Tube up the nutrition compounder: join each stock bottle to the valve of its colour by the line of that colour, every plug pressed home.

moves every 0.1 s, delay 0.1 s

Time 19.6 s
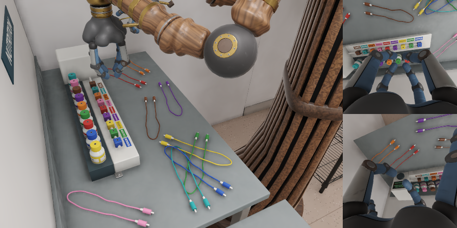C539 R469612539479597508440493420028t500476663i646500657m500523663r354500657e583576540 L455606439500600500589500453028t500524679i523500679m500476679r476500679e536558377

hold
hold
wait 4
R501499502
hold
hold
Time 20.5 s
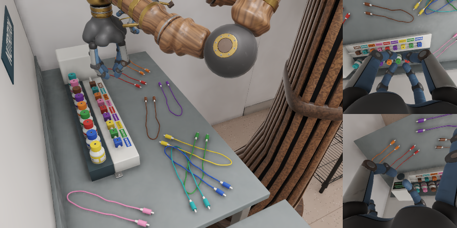C539 R469613540479597508439494421028t500476663i646500657m500523663r354500657e583576541 L455606439500600500589500453028t500524679i523500679m500476679r476500679e536558377

hold
R501499500500501501500
R500498500499501501500
R499497499
R497495498499500501500
R496493496498500501500e492498504
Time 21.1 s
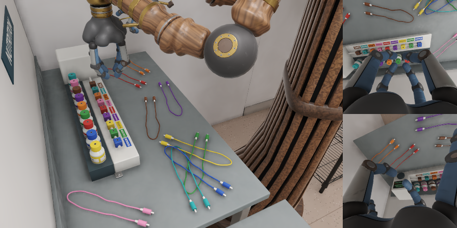C539 R468612539478597508439492421028t500476663i646500657m500523663r354500657e583576541 L455606439500600500589500453028t500524679i523500679m500476679r476500679e536558377

R494491495498501502500e491497505
R492489496498501502500e490497505
R492488494497501502500e489497505
R491486494496501502500e488497506
R490484493496501503500e487496507
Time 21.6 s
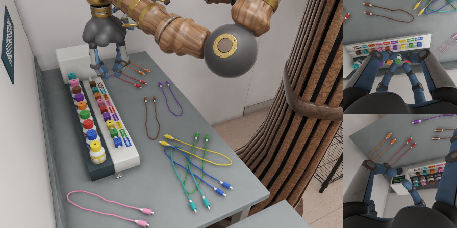C539 R463607536475597504438487423028t500476663i646500657m500523663r354500657e579575543 L455606439500600500589500453028t500524679i523500679m500476679r476500679e536558377

R490484494497501503500e487495509
R490484494496501503500e487494510
R490482495496501503500e486494512
R491482495496501502500e485494513
R492483496496502502500e485494515
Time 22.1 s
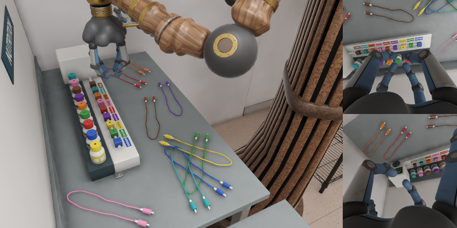C539 R457598532470595498437479425028t500476663i646500657m500523663r354500657e573573547 L455606439500600500589500453028t500524679i523500679m500476679r476500679e536558377

R493484498e486493517
R494484500497501501500e487492519
R496486501497501501500e488492520
R499488502497501500500e489492522
R501490503498502499500e490491524
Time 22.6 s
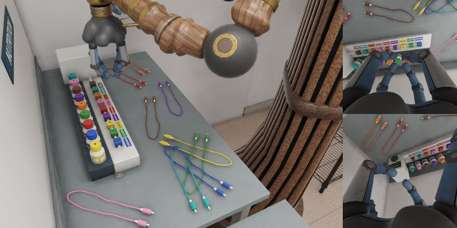C539 R453590530468595495435474428028t500476663i646500657m500523663r354500657e567570556 L455606439500600500589500453028t500524679i523500679m500476679r476500679e536558377

R502492506498502499500e491491525
R505495507498501498500e494491525
R508498509499502497500e495491526
R509500511499502497500e496490527
R512504512499502496500e498490527
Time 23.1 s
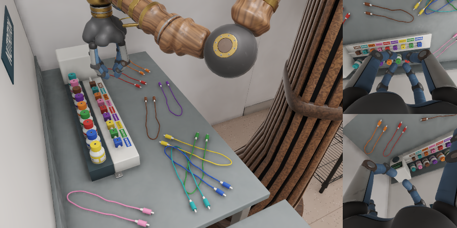C539 R455587533471596494431475432028t500476663i646500657m500523663r354500657e564565569 L455606439500600500589500453028t500524679i523500679m500476679r476500679e536558377

R514505513500502495500e499490527
R516507514500503495500e500490527
R517509515500503495500e502490526
R518511516500503494500e503490525
R520512516500503493500e504490524
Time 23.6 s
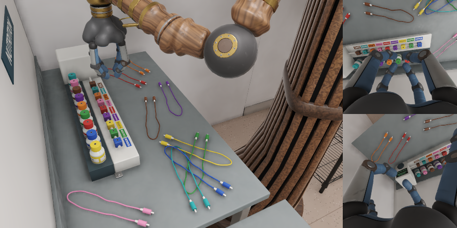C539 R463592541479598496426481435028t500476663i646500657m500523663r354500657e566561583 L455606440500600500589500453028t500524679i523500679m500476679r476500679e536558377

R521512516501503494500e504490522
R521511515501503494500e505491521
R521511515501503494500e505491519
R521511514501503494500e505492517
R520511513501503494500e504493515
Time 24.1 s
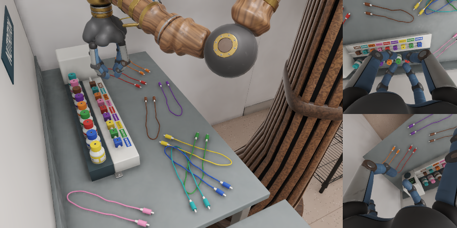C539 R474599549489599498421490440028t500476663i646500657m500523663r354500657e571558595 L455606440500600500589500453028t500524679i523500679m500476679r476500679e536558377

R518510511500502494500e504494513
R516508511500502495500e503494511
R515507509501502496500e503494509
R513506507501502497500e502495507
R510504505500501497500e500496505
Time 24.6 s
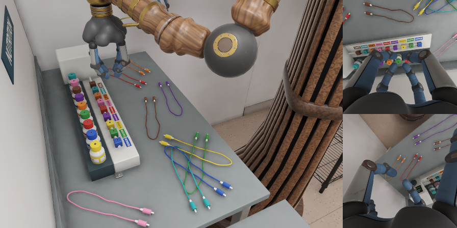C539 R483604555498600500418498443028t500476663i646500657m500523663r354500657e575555602 L455606440500600500589500453028t500524679i523500679m500476679r476500679e536558377

R507502503e498498503
Re497498502
hold
hold
hold
hold
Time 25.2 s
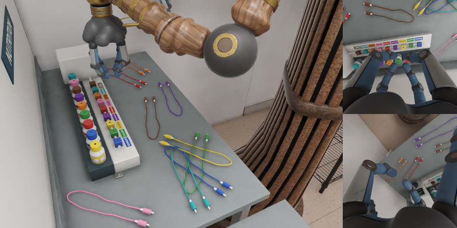C539 R485605556500600500417500444028t500476663i646500657m500523663r354500657e576554603 L455606440500600500589500453028t500524679i523500679m500476679r476500679e536558377

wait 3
R501506493500502500500
R501514483500504500500m500499499
R502525470500506500500t500501500 L501499500
R502535458500509500500
R501543449501511500500
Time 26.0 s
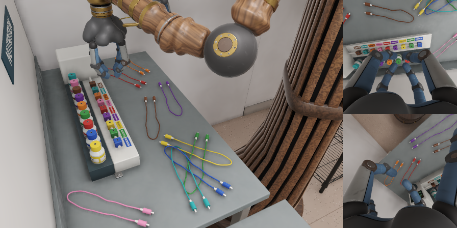C539 R485613547501600500413500450027t500477663i646500657m500523663r354500657e575557598 L455606440500600500589500453028t500524679i523500679m500476679r476500679e536558377

R501547445501512501500
R502548443500512501500e492515461
R502548444500512501500e490511462
R501547446500512501500e488508462
R502546446499511502500e484504467
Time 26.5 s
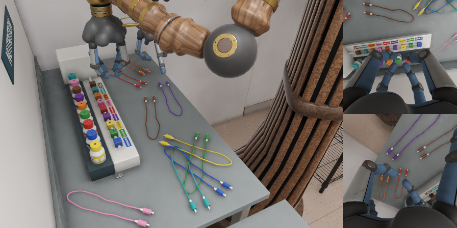C539 R485639517502600501404502471026t500477663i646500657m500523662r354500657e571566577 L455606439500600500589500453028t500524679i523500679m500476679r476500679e536558377

R501542452499510502500e482500472
R501535460499509502500e484500473
R501523472499506501500
R501512484499503501500
R501504494
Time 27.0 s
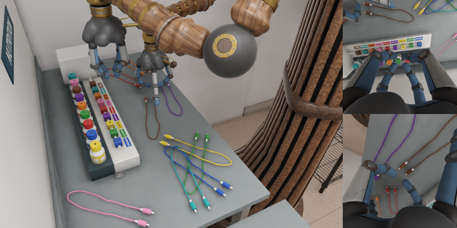C539 R485658495501600501401501487026t500477663i646500657m500523662r354500657e563567562 L455606439500600500589500453028t500524679i523500679m500476679r476500679e536558377

R501501500499501501500
hold
R501499501
hold
hold
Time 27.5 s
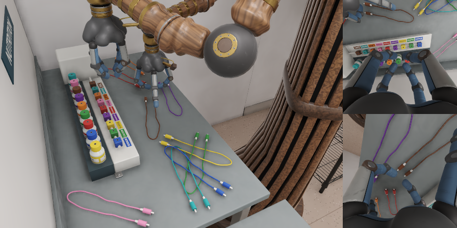C539 R485659494501600500401501488026t500477663i646500657m500523662r354500657e563567560 L455606440500600500588500453028t500524679i523500679m500476679r476500679e536558377

hold
hold
R501499502
hold
hold
R501499501
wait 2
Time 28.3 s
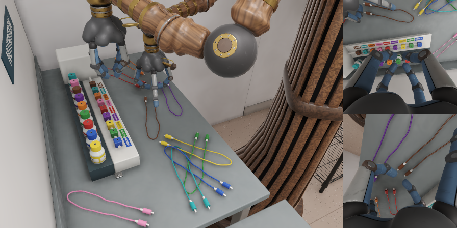C539 R485659494500600500401500488026t500477663i646500657m500523662r354500657e563567561 L455606440500600500589500453028t500524679i523500679m500476679r476500679e536558377

R501503504
R500508508
R499516513500499501500
R498522516
R498524515500499500500
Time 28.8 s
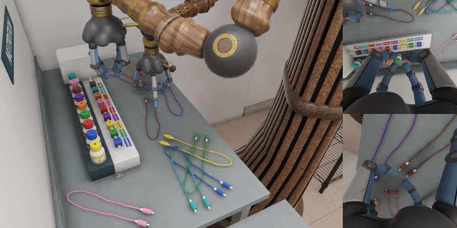C539 R484664498500600500401500487026t500477663i646500657m500523662r354500657e564567561 L455606440500600500589500453028t500524679i523500679m500476679r476500679e536558377

R499522511500499500500
R500516505
R502511500
R502505494e493497497
R503501490e492497496
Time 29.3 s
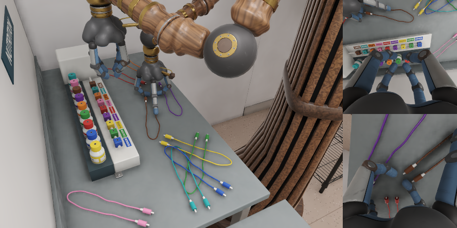C539 R483674501500600500401500486026t500477663i646500657m500523662r354500657e563567559 L455606439500600500589500453028t500524679i523500679m500476679r476500679e536558377

R503500489
R504501488
R503500491
R503501493m500500501
Rm500501501
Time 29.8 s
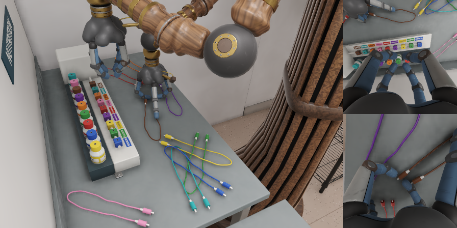C539 R484674495500600501401500486025t500478662i646500657m500522662r354500657e560566557 L455606440500600500589500453028t500524679i523500679m500476679r476500679e536558377

Rt500499501
Rt500502501m501499501
Rt500504501m501496501
hold
Rt500504501m500496501
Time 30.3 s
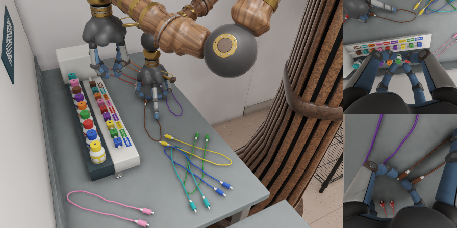C539 R484674495500600500401500486019t500481662i646500657m500519662r354500657e560566556 L455606440500600500589500453028t500524679i523500679m500476679r476500679e536558377

Rt500504501m500496501
Rt500504501m500496501
Rt500504500m500496500
Rt500503497i499500501m500495496r501500501
Rt500510491i494500505m500484487r506500505
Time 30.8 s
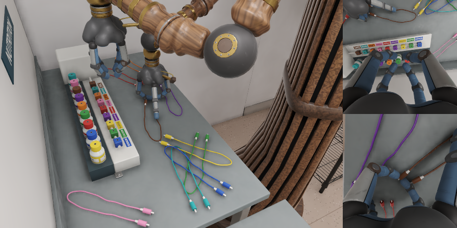C539 R484674495500600500401500486010t500486663i646500657m500515663r354500657e560566556 L455606439500600500589500453028t500524679i523500679m500476679r476500679e536558377

Rt500516485i493500506m500475477r507500506
Rt500518485i493500506m500473476r508500506
R501500501i492500506r508500506
Rr508500506
Ri492500506r508500506
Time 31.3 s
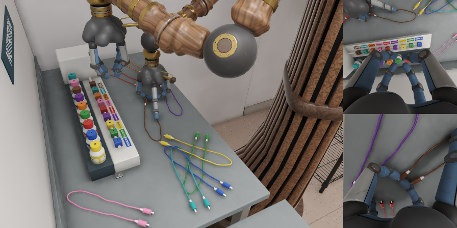C539 R484674495500600500401500486006t500488661i644500659m499513660r360500663e560566556 L455606440500600500589500453028t500524679i523500679m500476679r476500679e536558377

Rr508500506
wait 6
Ri492500506m501475478r506500504
Rt500511491i495500504m501481485r504500503
Rt500501498i499500501m500495496r497500498
Rt500493502i502500498m500506502r495500496
